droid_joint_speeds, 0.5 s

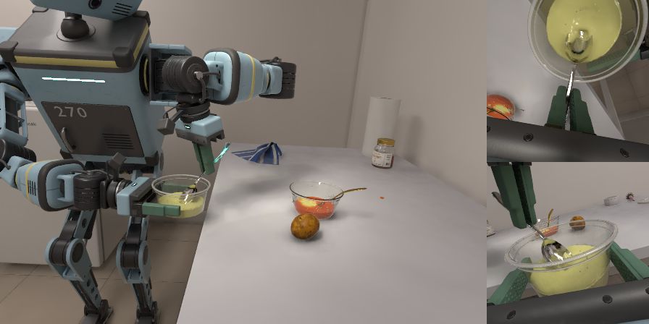R joints 76 -16 -69 60 -63 18 -84, 459 351 792, 11 99 0, 99 -11 0, 103. L joints 128 72 -91 118 92 -108 1, 412 398 852, -18 20 -96, -72 -70 -1, 7. Torso joints 297. Camera 1107 474 1074, -96 1 -28, -1 100 5

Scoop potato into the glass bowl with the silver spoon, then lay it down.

[0.00, 0.00, 0.00, 0.00, 0.00, 0.00, 0.00, 0.12, -0.14, 0.59, 0.17, 0.24, 0.08, 0.91, -0.35, 1.00, 0.000]
